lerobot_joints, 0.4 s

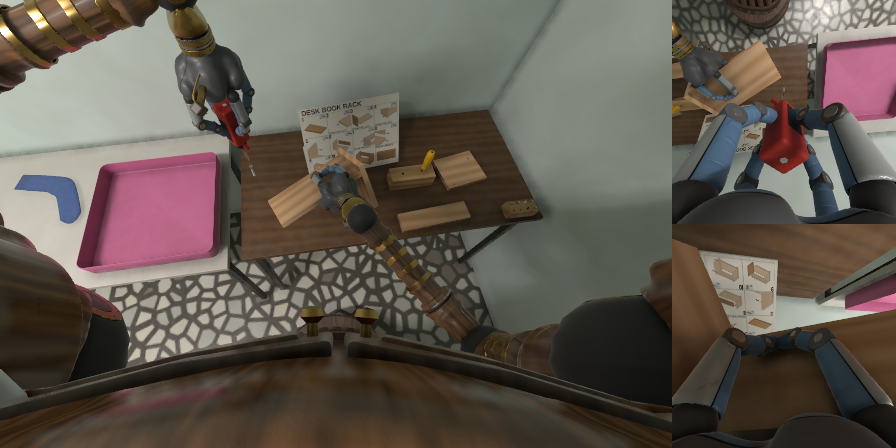R joints -89 -15 49 108 -9 -38 -20, 647 57 275, 78 41 -48, -2 77 64, 16, tips 0 -20 176, 13 -12 173, -2 15 174, -15 6 174. L joints 57 86 -83 121 89 -99 23, 584 256 585, 1 2 -100, -76 65 0, 34, tips 0 26 179, 27 0 178, 0 -28 179, -28 -1 179. Torso joints 618. Base. Camera 99 4 1080, 42 1 -91, 2 -100 0
{"right_j1.pos": -88.8, "right_j2.pos": -15.2, "right_j3.pos": 49.3, "right_j4.pos": 107.8, "right_j5.pos": -8.7, "right_j6.pos": -38.3, "right_j7.pos": -20.4, "right_grip.pos": 8, "right_thumb_x.pos": 0.0, "right_thumb_y.pos": -20.4, "right_thumb_z.pos": 175.8, "right_index_x.pos": 13.3, "right_index_y.pos": -11.9, "right_index_z.pos": 173.5, "right_middle_x.pos": -1.6, "right_middle_y.pos": 14.8, "right_middle_z.pos": 174.4, "right_ring_x.pos": -15.4, "right_ring_y.pos": 6.1, "right_ring_z.pos": 174.4, "left_j1.pos": 57.5, "left_j2.pos": 85.9, "left_j3.pos": -82.5, "left_j4.pos": 121.3, "left_j5.pos": 88.9, "left_j6.pos": -99.1, "left_j7.pos": 22.9, "left_grip.pos": 18, "left_thumb_x.pos": 0.0, "left_thumb_y.pos": 25.8, "left_thumb_z.pos": 178.8, "left_index_x.pos": 26.6, "left_index_y.pos": -0.3, "left_index_z.pos": 177.9, "left_middle_x.pos": 0.0, "left_middle_y.pos": -28.2, "left_middle_z.pos": 178.6, "left_ring_x.pos": -27.6, "left_ring_y.pos": -0.6, "left_ring_z.pos": 178.6, "t1.pos": 618.3, "forward.pos": 0.0, "left.pos": 0.0, "turn_left.pos": 0.0}

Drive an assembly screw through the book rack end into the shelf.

{"right_j1.pos": -88.3, "right_j2.pos": -15.1, "right_j3.pos": 46.4, "right_j4.pos": 107.5, "right_j5.pos": -14.2, "right_j6.pos": -37.0, "right_j7.pos": -39.3, "right_grip.pos": 0, "right_thumb_x.pos": -3.0, "right_thumb_y.pos": 8.6, "right_thumb_z.pos": 153.8, "right_index_x.pos": -18.3, "right_index_y.pos": 20.0, "right_index_z.pos": 147.2, "right_middle_x.pos": 8.4, "right_middle_y.pos": -19.4, "right_middle_z.pos": 147.2, "right_ring_x.pos": 19.9, "right_ring_y.pos": -19.1, "right_ring_z.pos": 143.6, "left_j1.pos": 57.5, "left_j2.pos": 85.9, "left_j3.pos": -82.5, "left_j4.pos": 121.4, "left_j5.pos": 89.0, "left_j6.pos": -99.2, "left_j7.pos": 22.9, "left_grip.pos": 10, "left_thumb_x.pos": -3.0, "left_thumb_y.pos": -9.1, "left_thumb_z.pos": 155.8, "left_index_x.pos": -15.4, "left_index_y.pos": -0.2, "left_index_z.pos": 147.9, "left_middle_x.pos": -1.1, "left_middle_y.pos": 22.5, "left_middle_z.pos": 139.7, "left_ring_x.pos": 22.4, "left_ring_y.pos": 0.3, "left_ring_z.pos": 139.6, "t1.pos": 618.7, "forward.pos": -0.2, "left.pos": 0.2, "turn_left.pos": 0.0}
